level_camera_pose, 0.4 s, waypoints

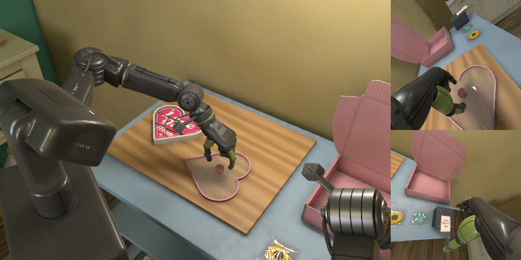R 293 615 372, 0 100 1, 88 -1 47, 96, tips 15 -12 123, 21 106 124, 4 106 125, -13 107 122, -28 104 102. L 63 839 807, 0 100 0, -88 0 48, 36, tips 15 -12 124, 15 -82 126, 6 -44 75, -10 -40 66, -21 -39 59. Base. Camera 903, -1 66 75, 100 1 0
R573654343500600501588499547096t500500500i500500500m500500500r500500500l500500500 L516710452500600500412500548036t500500500i500500500m500500500r500500500l500500500 B500500500

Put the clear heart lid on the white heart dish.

L515713452500600500412500548018t500488500i500512500l500499499
